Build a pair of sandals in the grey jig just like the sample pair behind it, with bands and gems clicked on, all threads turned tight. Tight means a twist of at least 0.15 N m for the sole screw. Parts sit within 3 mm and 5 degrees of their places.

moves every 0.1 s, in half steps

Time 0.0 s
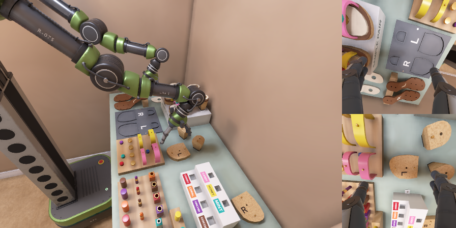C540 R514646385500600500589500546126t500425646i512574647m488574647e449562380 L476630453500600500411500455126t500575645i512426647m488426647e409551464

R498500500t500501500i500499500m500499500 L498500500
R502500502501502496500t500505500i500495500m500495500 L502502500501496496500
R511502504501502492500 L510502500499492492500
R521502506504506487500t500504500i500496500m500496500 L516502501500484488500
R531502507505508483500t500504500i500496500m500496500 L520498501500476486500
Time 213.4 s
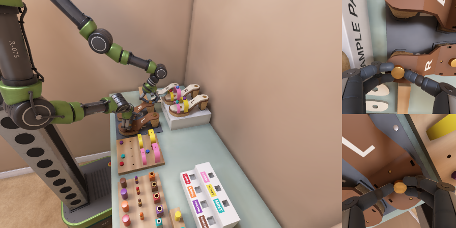C540 R446673427500600500480500402017t500482628i512516630m488517630e396579348 L473659469500600500403500477017t500518628i512482631m488485630e414563467

R498498502500422500500t500497499i500504499m500504499 L498500500502422500500t500503500i500497500m500496500
R496500501500394500500 L500500500500394500500i500497500
R496500501502374500500i500502500 L498502500500376500500
R496500501502364500500t500498501i500502501m500501501 L500502498498364500500m500498500
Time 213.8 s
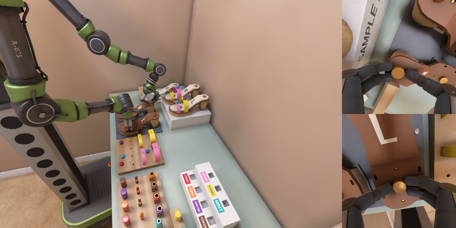C540 R445672427500600499529499404023t500480628i512519629m488521629e397581353 L473658469500600501426501433023t500520628i512479631m488481630e409566470

R498500502502358500500i500502501m500501501 L498502498498358500500t500501501m500498500
R498500500502356500500 L498500498498356500500t500502501i500499500m500498500
R498502498500356502500t500499501 L498500500498356500500t500502501
R498502498498356502500t500499501i500501500 L498500500498356498500
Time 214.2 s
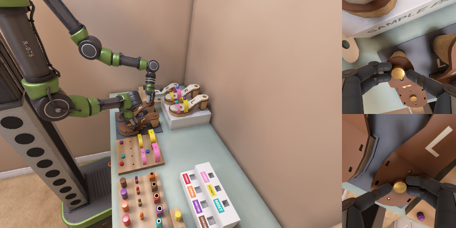C540 R445672427501600501588499453026t500478629i512521630m488521630e405582362 L473658469500600501495501400026t500522629i512478631m488479630e395574470

R498502498498356502500t500501500i500498500m500498500 L500500500498356498500t500498501i500503500m500502501
R498502498498356500500t500504500i500495500m500495500 L500502500500356498500t500496501i500505500m500504501
R498502498498356500500t500505500 L498504500500358498500t500496500i500505500m500505500
R498502498498364500500t500504500i500495500m500495500 L498504500500364498500t500495500i500505500m500505500
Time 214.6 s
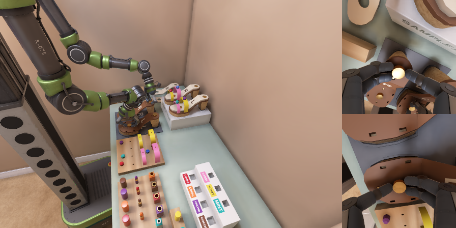C540 R445672427501600501595499530020t500481629i512518630m488518630e412582370 L473658470499600501568501427020t500519629i512482631m488482631e381579467

R498504498498372502500t500500501i500500501m500499500 L498506500500372498500t500499499i500501499m500501499
R498504498498406502500t500504497i500497498m500497498 L500506500501406496500t500495497i500504498m500503498
R498504500498474502500t500510494i500493496m500493496 L500506498500476498500t500490494i500508496m500507496
R498504500500544500500t500514491i500490494m500490495 L498504498500544498500t500487492i500510495m500509495
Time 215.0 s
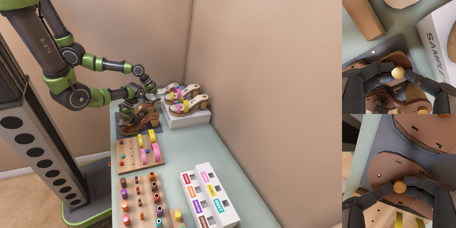C540 R445673427500600500565500576016t500483628i512516630m488516630e414581374 L474659470500600500596500473016t500517628i512484630m488485629e374580465

R500502502500598500500t500512493 L498504498500596500500
R500502502500624500500i500491496 L498504498500624500500t500488493i500511495m500509496
R500502502500638500500 L498502498498638500500t500488494
R500502502500642500500t500512493i500491496m500490495 L498502498498644500500
